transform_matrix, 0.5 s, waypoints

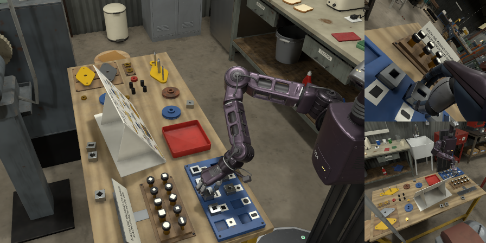R 475 -36 867, 11 -7 -99, 96 25 9, 30, tips 12 15 104, 20 58 105, 5 59 105, -8 36 47, -18 36 42. Base. Camera 628 715 1843, -6 -76 -65, -100 7 1
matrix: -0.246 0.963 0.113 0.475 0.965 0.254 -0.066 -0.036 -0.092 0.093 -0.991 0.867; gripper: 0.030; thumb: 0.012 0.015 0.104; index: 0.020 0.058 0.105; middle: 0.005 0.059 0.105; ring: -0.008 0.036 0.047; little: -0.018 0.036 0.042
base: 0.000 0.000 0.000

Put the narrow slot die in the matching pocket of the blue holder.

matrix: -0.237 0.965 0.116 0.475 0.967 0.245 -0.066 -0.036 -0.092 0.096 -0.991 0.864; gripper: 0.016; thumb: 0.014 0.039 0.098; index: 0.018 0.045 0.101; middle: 0.005 0.048 0.101
